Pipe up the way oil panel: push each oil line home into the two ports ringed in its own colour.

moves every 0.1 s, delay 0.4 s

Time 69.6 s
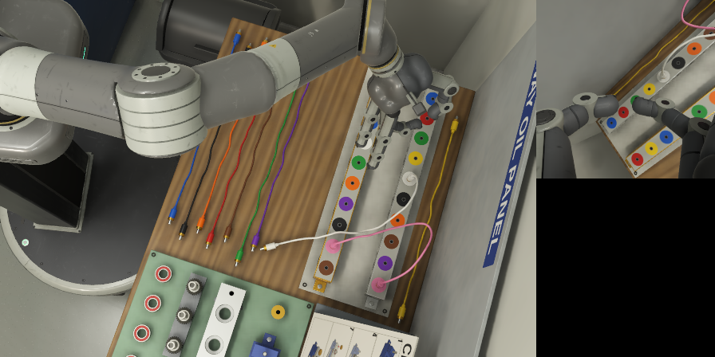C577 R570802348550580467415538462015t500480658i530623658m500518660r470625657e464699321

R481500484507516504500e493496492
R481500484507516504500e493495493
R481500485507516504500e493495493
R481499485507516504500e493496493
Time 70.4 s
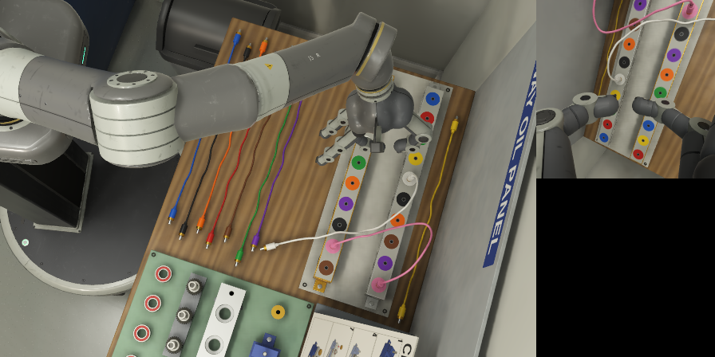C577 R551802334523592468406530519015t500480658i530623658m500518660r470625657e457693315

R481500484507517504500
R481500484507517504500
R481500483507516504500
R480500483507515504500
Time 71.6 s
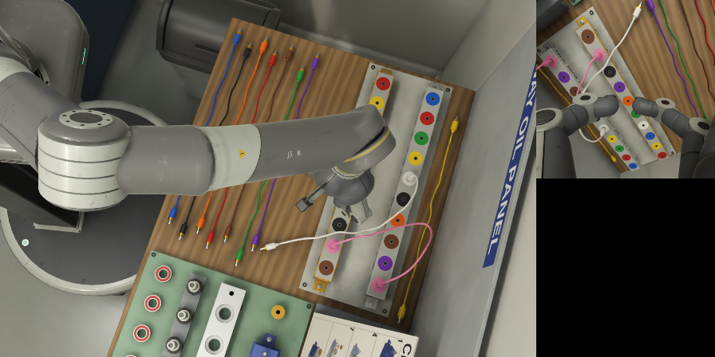C577 R523804313492600496446499584015t500480658i530623658m500518660r470625657e442690300

R475536480506512503500e487521476
R477538482504509502500e491519481
R482534486503506501500e493517484
R487524490502504501500e495513489
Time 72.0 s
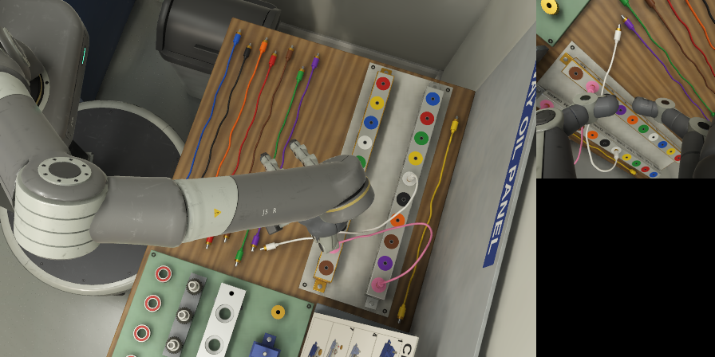C577 R512815304489599509466487593015t500480658i530623658m500518660r470625657e434698287

R492514493501503501500
R497506498
R499501500
hold
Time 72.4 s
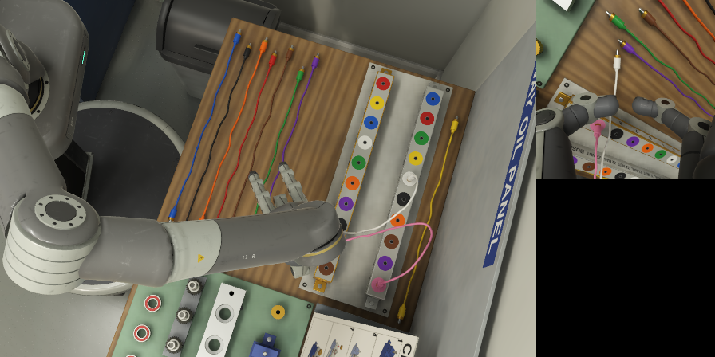C577 R504828298487598515475483595015t500480658i530623658m500518660r470625657e431705280

hold
R500509500
R500520501
R500529502
R501533502500499500500
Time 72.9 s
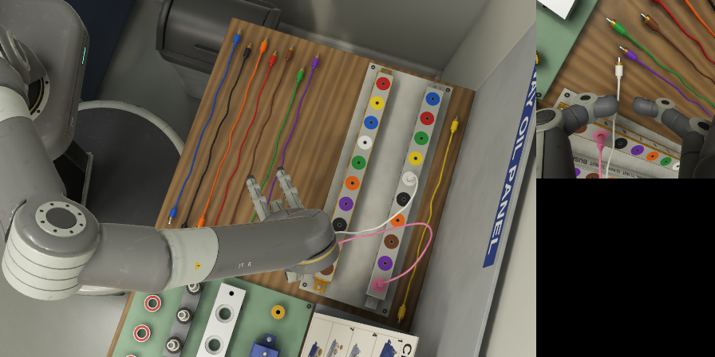C577 R504829298487598515476482595015t500480658i530623658m500518660r470625657e431706279

R500532501e508522496
R500526501e505518496
R500519500e504512498
R500512500499500499500e503507499
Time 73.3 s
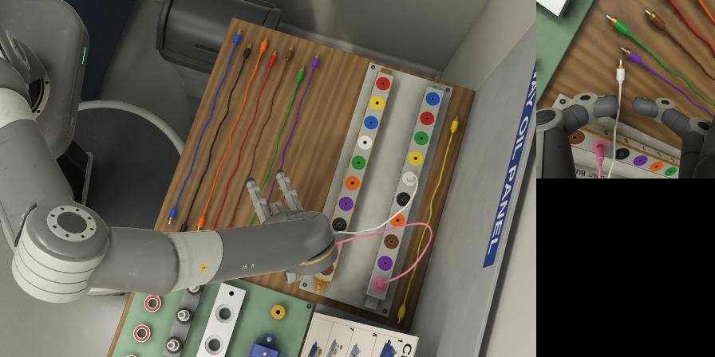C577 R504838299487598515476482595015t500480658i530623658m500518660r470625657e435713278

R499507501
hold
hold
Rt500503501m500495500
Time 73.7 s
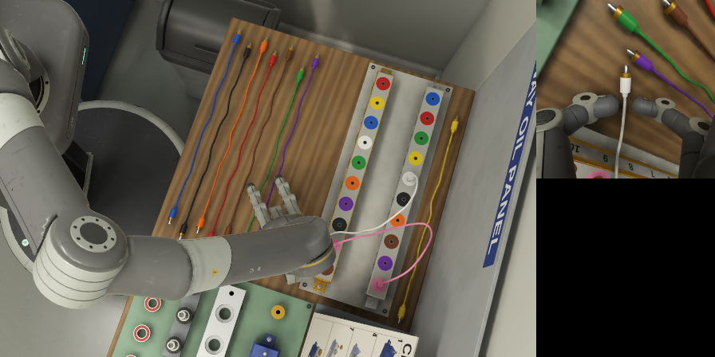C577 R504849299487598514475483595015t500480657i530623658m500518660r470625657e437720277

hold
Rt500503501m500495500
Rt500503501m500495500
Rt500503501m500495500
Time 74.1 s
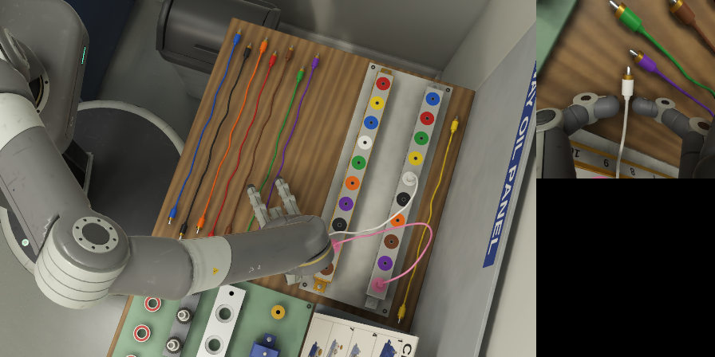C577 R504850299488598514475484595014t500480657i530623658m500518660r470625657e437719277

Rt500503501m500495500
Rt500503501m500495500
Rt500503501m500495500
Rt500503501m500494500
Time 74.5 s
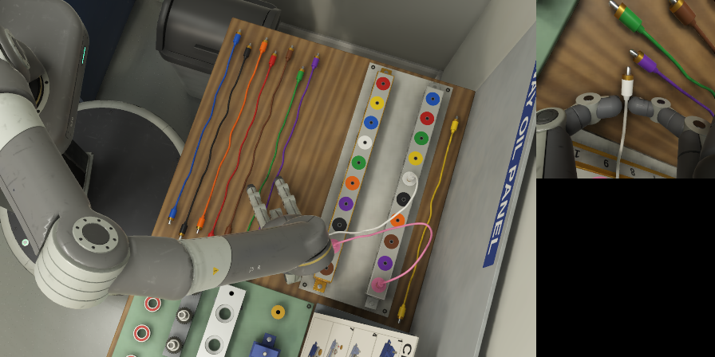C577 R504850299488598514475484595005t500484657i530623658m500512660r470625657e437719277

Rt500501501m500499499
Rt500503499i500500499m500493496r500499501
Rt500506497i500496503m500487492r500495504
Rt500509495i500493506m500483489r500492507
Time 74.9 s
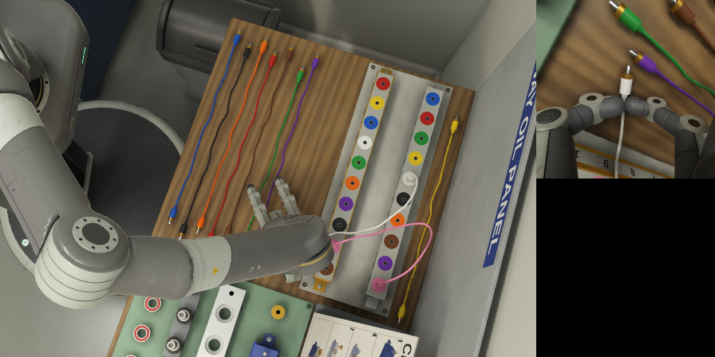C577 R504850299488598514475484595000t500487657i530623658m500508661r470625657e437719277

Ri500492506
R500500501i500494504r500492506
R500499501i500495504m500485490r500492506
R500495500i500493505r500492506
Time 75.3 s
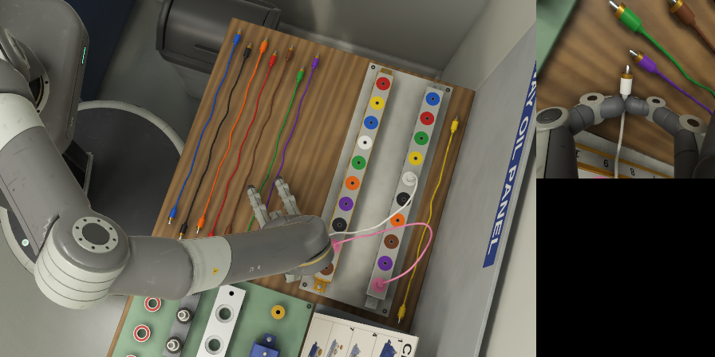C577 R504850299488598514475483595000t500488657i530617664m500507661r470621660e437720277

R500491500t500505498i500492505m500489493r500492505
R500486500t500503499i500496503m500492495r500493505
R500481500r500496502
R500478500i500499500m500492495r500497502
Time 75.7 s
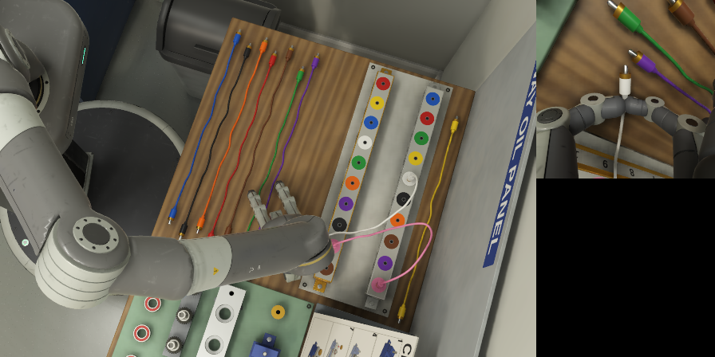C577 R504850299487598514475483595000t500488657i530611668m500507661r470613667e437719277

R499480500i500501499r500501499
R500486500i500501499
Ri500498501
R500499500i500496502
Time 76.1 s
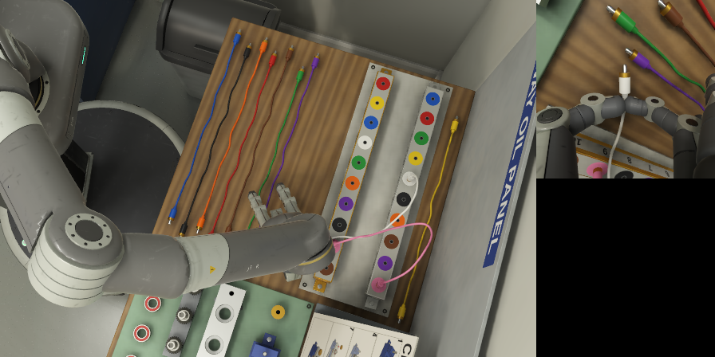C577 R504842299488598514475483595000t500488657i530606671m500507661r470606672e435713278

hold
Ri500496502r500505497
Ri500496502
R501498502
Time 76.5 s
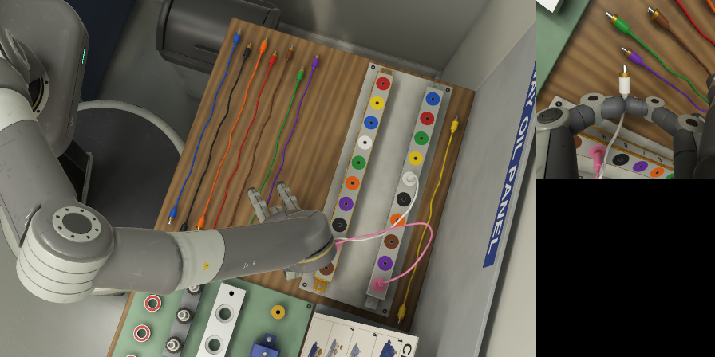C577 R504838299487598514475483595000t500488657i530605672m500507661r470603674e434711278

R503491508501499497500i500497501
R505483517502499492500e486488498
R506474526503499489500i500498501e480482498
R508468533504499486500i500497501e478477500
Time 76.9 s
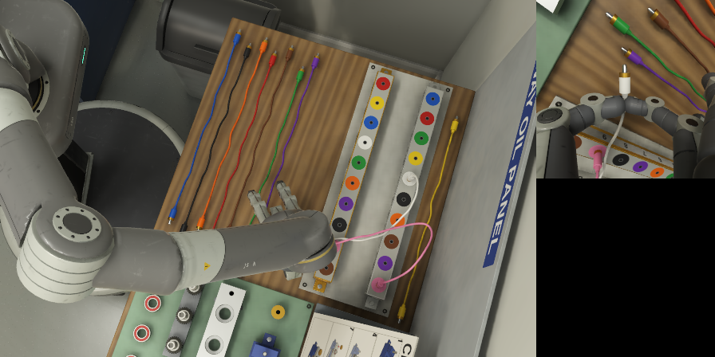C577 R504838299487598514475483595000t500488657i530600674m500507661r470606671e434711279

R510466536504499485500e478476502
R510466536504498485500t500504498m500491494e479478503
R511466536504498484500t500505497m500489493e480480504
R513467536504498484500t500506497m500488492e482482505
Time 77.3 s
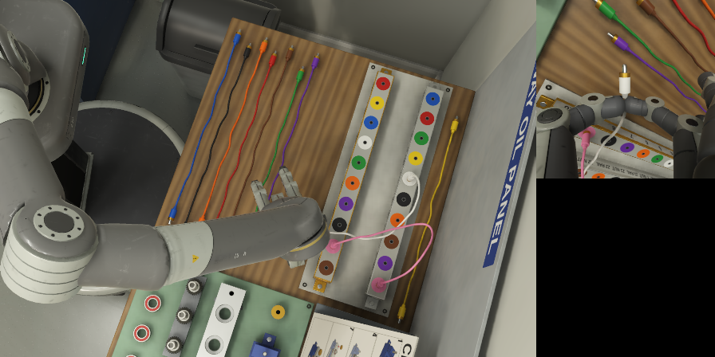C577 R507827310503598518471484594000t500488657i530597676m500507661r470608671e426703279

R516470536505498483500t500507496m500486491e487485505
R520474536505498483500m500485490e493487506
R524480534505498482500t500508496e502489510
R526488530505498483500e511488516
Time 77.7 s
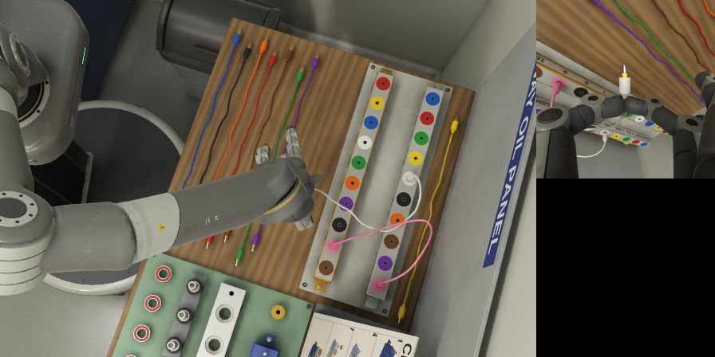C577 R512813324523595522465487593000t500488657i530594676m500507661r470608671e418693281

R525496522504499486500e518488519
R522503515503499489500e522488524
R520506512502499491500e527484534
R521506510502499491500m500484490e531483542
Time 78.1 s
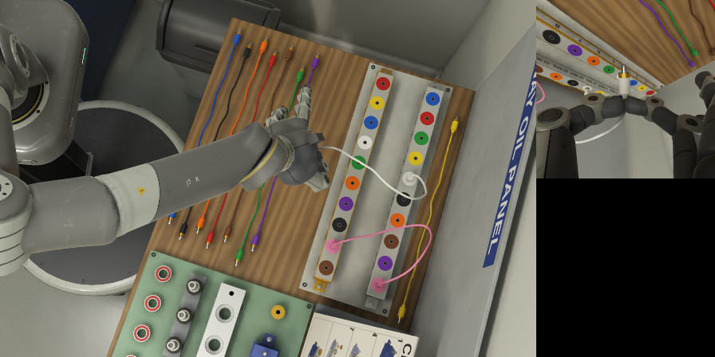C577 R523803340546584529460491591000t500488657i530594676m500507661r470608671e419686287

R526509510502499490500e535492537
R529513510502499489500e536506527
R531518508502500489500
R529523508502500489500
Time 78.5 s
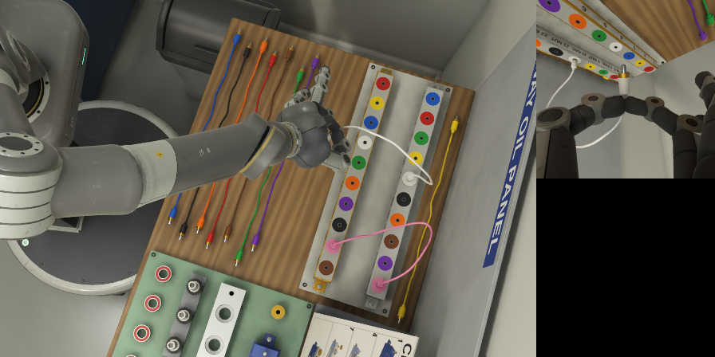C577 R533803347558574533457494590000t500488657i530594676m500507661r470608671e431680300

R524526507502500491500
R517527505501500494500
R510527503500500496500
R504526501
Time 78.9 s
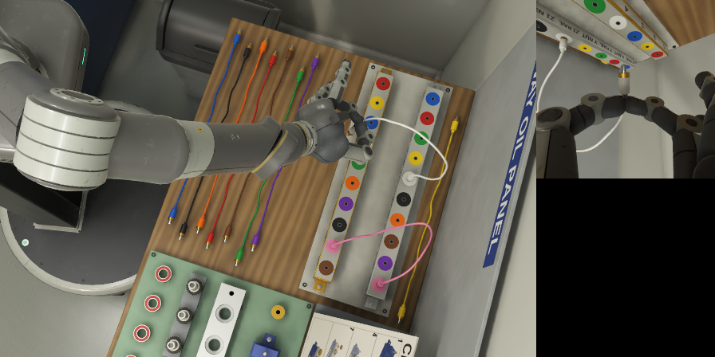C577 R547811352570561537454498589000t500488657i530594676m500507661r470608671e447687308

R500524500t500507496m500486491
R499520500t500504498i500499500m500490494
R499515499m500492495
hold
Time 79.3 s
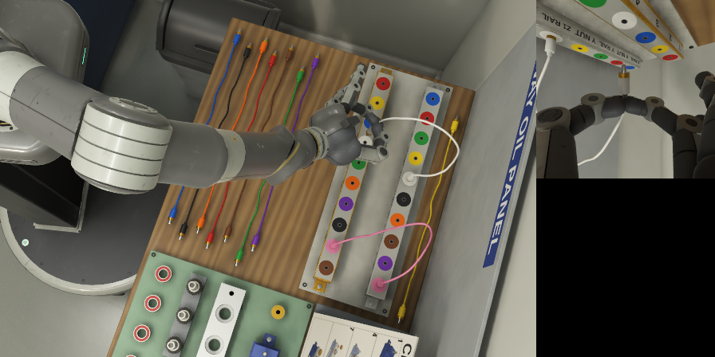C577 R552823354573556538454500589000t500488657i530594676m500507661r470608671e456698308

R500501500i500501500
hold
hold
hold
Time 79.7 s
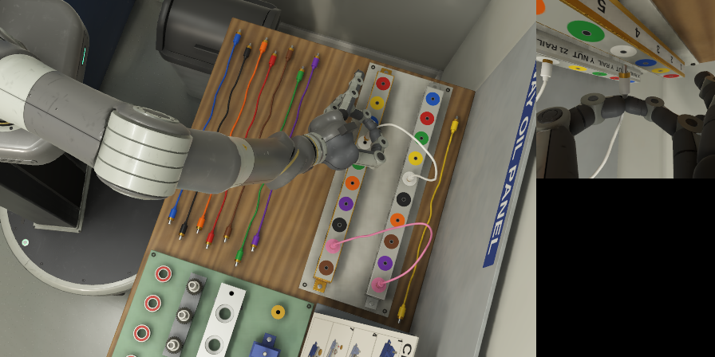C577 R552829354574556538454500589000t500488657i530593676m500507661r470608671e459703308

hold
hold
hold
R501503500
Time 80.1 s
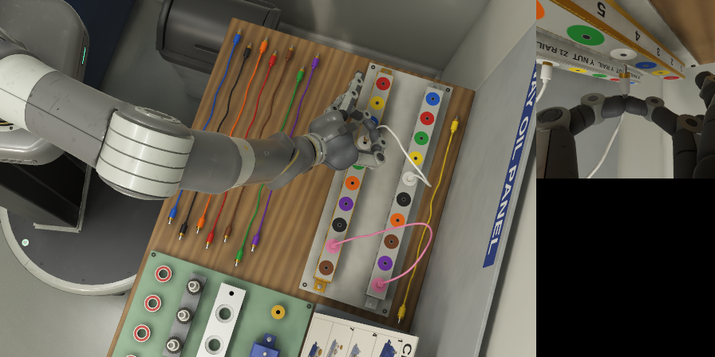C577 R552829354574556538454500589000t500488657i530594676m500507661r470608671e459703308

R502506500
R502507500
R501506500
R500505500e501506496
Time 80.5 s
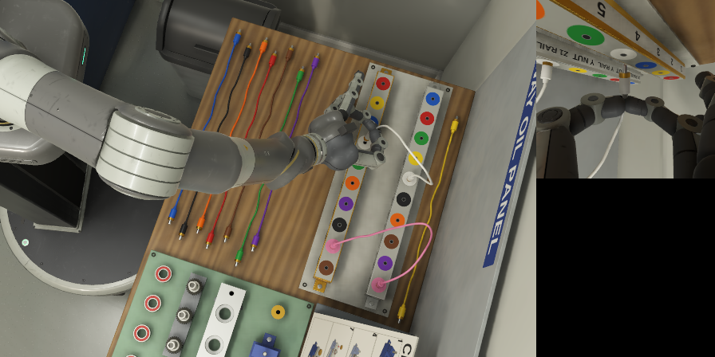C577 R552829354574556538454500589000t500488657i530594676m500507661r470608671e459703308

R500504499
R498502498
R495500497m500491494
R493500496m500489493
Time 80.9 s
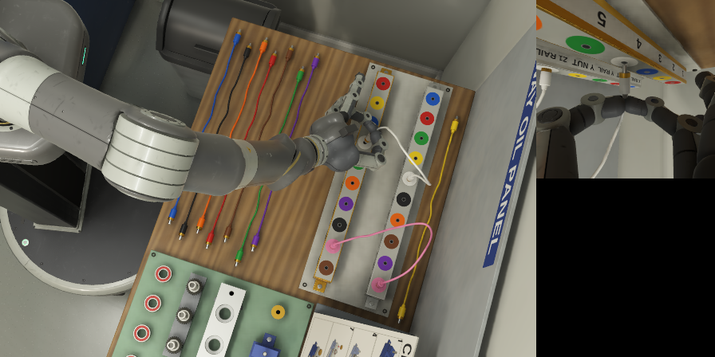C577 R553832354574556538454500589000t500488657i530594676m500507661r470608671e460706307

R493501495t500506497m500488492
R494502495t500507497m500487492
R494502496t500508496m500485490
Rm500484489
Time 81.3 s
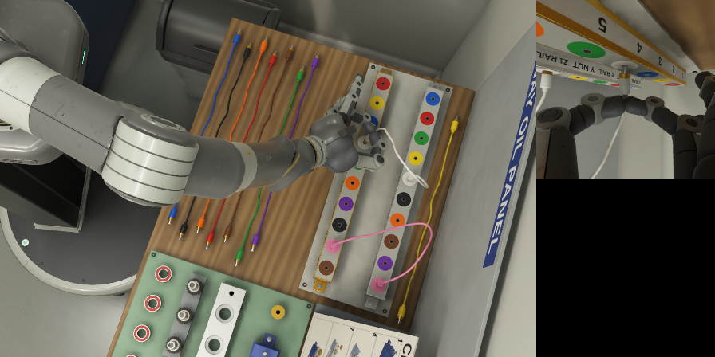C577 R552832353574556538454500589000t500488657i530594676m500507661r470608671e459706306

hold
hold
hold
hold
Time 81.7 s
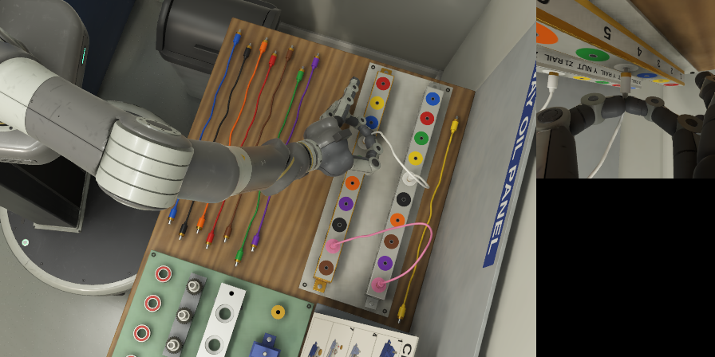C577 R550832352574556538454500589000t500488657i530594676m500507661r470608671e458705305

R499502499
R499505499
R499509500
R499512500
R499513500t500508496m500484490
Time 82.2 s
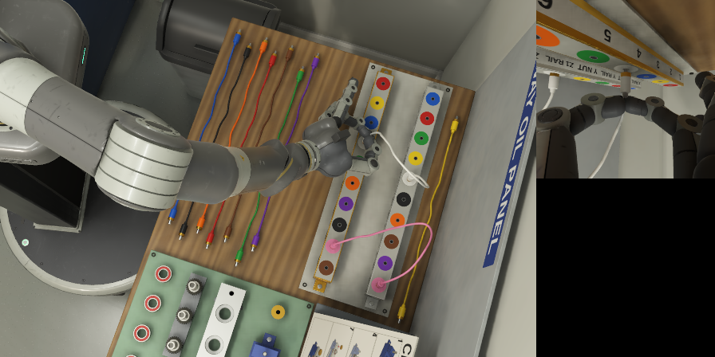C577 R550832352574556538454500589000t500488657i530594676m500507661r470608671e458705305

R499510500
R498510499t500506498i500501499m500488493r500501499
Rt500504499i500505498m500491495r500503498
Rt500502500i500510495m500493497r500506496
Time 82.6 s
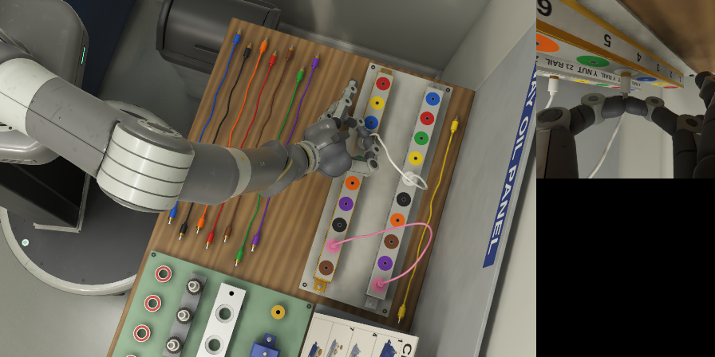C577 R550834352574555538454500589000t500488657i530594676m500507661r470608671e459707305

Ri500513493r500509494
Ri500512493r500508494
hold
hold
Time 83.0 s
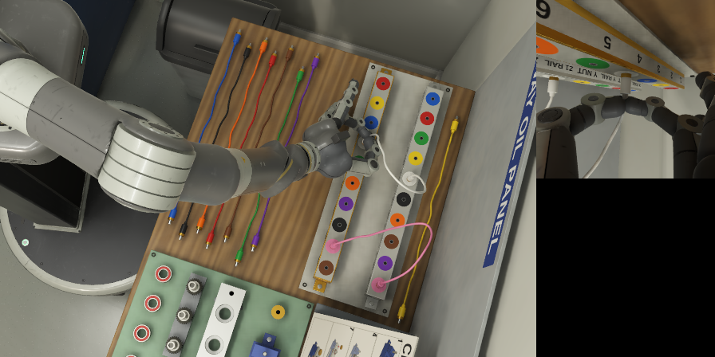C577 R550834352574555538454500589000t500488657i530597675m500507661r470607671e459707305

Rt500504499m500491496r500500499
Ri500499501m500491495r500498501
R499507499t500505498i500498501m500490494r500496503
R499504500i500497502m500489494r500492505
